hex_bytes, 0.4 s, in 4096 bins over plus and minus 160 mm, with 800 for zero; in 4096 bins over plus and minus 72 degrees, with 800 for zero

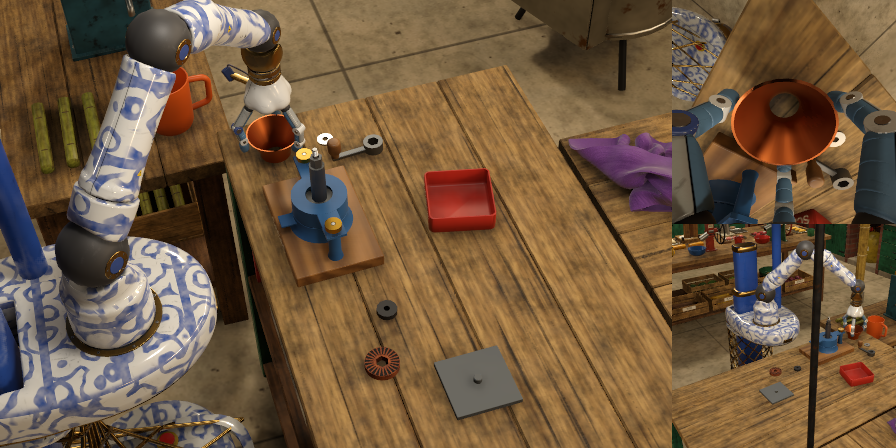R -196 1444 1543, 0 100 1, 90 0 44, 94, tips 0 -58 147, 46 27 147, -46 27 147. Base. Camera 2295, -4 74 67, 100 5 0

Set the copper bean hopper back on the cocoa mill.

8028037E38008008007CC8008788017947BA7F286E7B97F2800800800
